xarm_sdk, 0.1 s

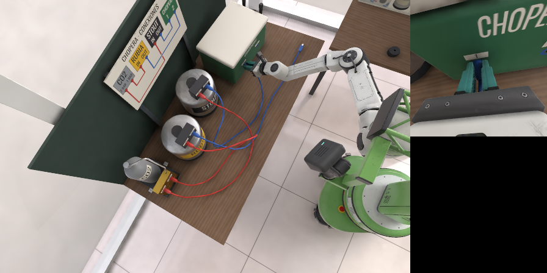R 993 -255 104, 84 -9 -54, -10 -99 0, 17. Base. Camera 626 428 1436, 27 -15 -95, -86 -49 -16
arm.set_servo_cartesian([993.2, -254.8, 103.9, 179.6, -57.5, -5.5])
arm.set_gripper_position(155)
base.move(0.0, 0.0, 0.0)

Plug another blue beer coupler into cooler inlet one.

arm.set_servo_cartesian([991.2, -253.9, 104.5, 179.7, -57.5, -5.4])
arm.set_gripper_position(345)
base.move(-0.2, 0.1, 0.0)
